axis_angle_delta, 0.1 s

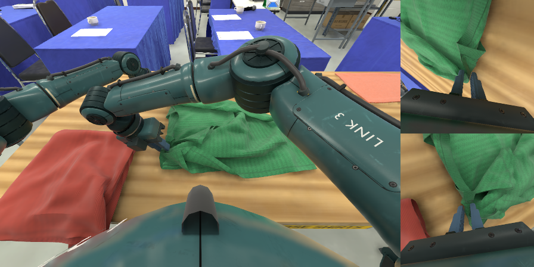R 404 114 833, 19 -40 -90, -17 -91 37, 16. L 624 123 834, 28 -43 -86, 0 89 -45, 16. Base. Head 0 48. Camera 108 0 1223, 67 0 -74, 0 -100 0

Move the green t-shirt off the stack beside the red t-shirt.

right position: 0.0 0.0 0.1; rotation: -0.26 -0.01 -0.97 0.1; gripper: 2.5
left position: 0.0 0.0 0.2; rotation: 0.82 -0.09 0.56 0.1; gripper: 2.4
base: 0.0 0.0 0.0
